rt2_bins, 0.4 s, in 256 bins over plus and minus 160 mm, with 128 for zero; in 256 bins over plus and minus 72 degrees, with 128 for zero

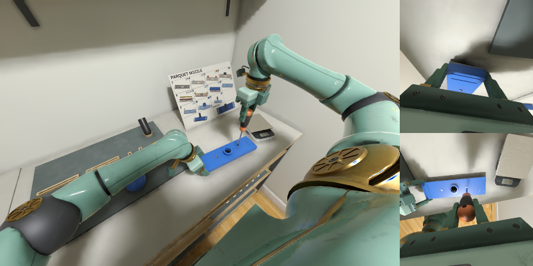R 373 -431 216, 2 -1 -100, -1 -100 1, 31. L 400 -241 28, -7 -43 -90, 99 -15 0, 79. Base. Head -37 44. Camera 154 -49 522, 57 -43 -70, -60 -80 0

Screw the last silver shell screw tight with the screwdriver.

0 128 129 123 128 128 161 204 128 128 128 128 128 128 94 128 128 128 128 128
